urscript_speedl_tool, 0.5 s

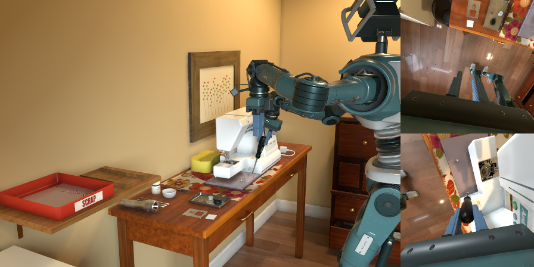R 283 435 1839, -25 95 17, -81 -30 51, 25. L 192 287 1350, 0 100 1, 49 0 87, 24. Base. Camera 1382, 0 21 98, 100 2 0

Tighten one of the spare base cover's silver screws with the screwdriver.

speedl(in_tool([0.000, -0.001, -0.001, 0.00, 0.00, -2.03]), a=5) # right
rq_move(254) # right
speedl(in_tool([0.000, 0.000, 0.000, 0.00, 0.00, 0.00]), a=5) # left
rq_move(198) # left
set_base([0.000, 0.000, 0.000])
